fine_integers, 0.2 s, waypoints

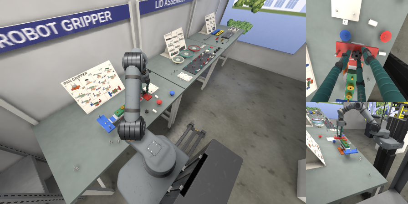R 508 -315 126, 0 0 -100, -59 -81 0, 43. Base. Camera -7 113 792, 44 -47 -77, -73 -69 0
50850,-31458,12569,-29866,9693,-44,4259,0,0,0

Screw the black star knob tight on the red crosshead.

50913,-31532,12562,-31010,4901,-39,4257,-2,16,0
